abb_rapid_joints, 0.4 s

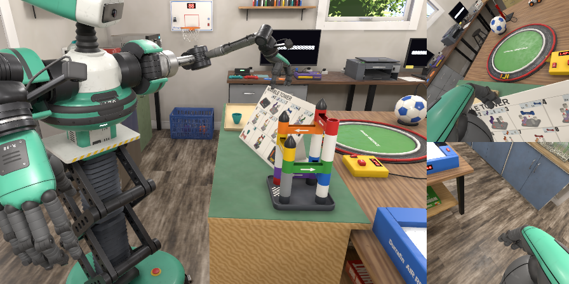R joints 78 63 -48 92 -110 91 -123, 560 -349 1074, -8 34 -94, 85 -47 -24, 96, tips 15 -12 123, 21 106 124, 4 106 125, -13 107 122, -28 104 102. L joints 106 98 -81 100 54 -101 74, 377 630 1085, 0 1 -100, -16 -99 -1, 78, tips 15 0 124, 24 -93 126, 6 -93 126, -10 -40 66, -22 -39 59. Torso joints 254. Base. Camera 944 -488 1338, -59 71 -38, 77 64 0
T_ROB_R: MoveAbsJ [77.6,62.8,-47.8,91.8,-109.9,90.9,-123.1], vmax, fine, tool0;
T_ROB_R: g_MoveTo 96.0;
T_ROB_R: Set_thumb [14.9,-12.1,123.1];
T_ROB_R: Set_index [21.1,105.7,124.2];
T_ROB_R: Set_middle [3.9,106.3,125.3];
T_ROB_R: Set_ring [-12.5,106.7,121.6];
T_ROB_R: Set_little [-28.1,104.4,102.2];
T_ROB_L: MoveAbsJ [106.0,97.5,-81.1,100.3,54.0,-100.7,73.8], vmax, fine, tool0;
T_ROB_L: g_MoveTo 78.3;
T_ROB_L: Set_thumb [15.2,0.0,124.4];
T_ROB_L: Set_index [24.1,-93.2,125.8];
T_ROB_L: Set_middle [6.4,-93.5,125.6];
T_ROB_L: Set_ring [-9.7,-40.1,65.9];
T_ROB_L: Set_little [-21.5,-39.4,59.2];
Set_torso [253.9];
Set_base [0.0,0.0,0.0];

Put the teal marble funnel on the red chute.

T_ROB_R: MoveAbsJ [77.4,62.8,-47.9,91.8,-110.0,90.7,-123.0], vmax, fine, tool0;
T_ROB_L: MoveAbsJ [111.9,110.0,-84.8,100.6,50.3,-102.7,72.4], vmax, fine, tool0;
T_ROB_L: g_MoveTo 78.8;
T_ROB_L: Set_thumb [15.4,0.3,124.3];
T_ROB_L: Set_index [24.1,-93.8,125.7];
T_ROB_L: Set_middle [6.5,-93.7,125.6];
T_ROB_L: Set_ring [-9.7,-40.6,65.7];
T_ROB_L: Set_little [-21.3,-39.5,58.9];
Set_torso [255.3];
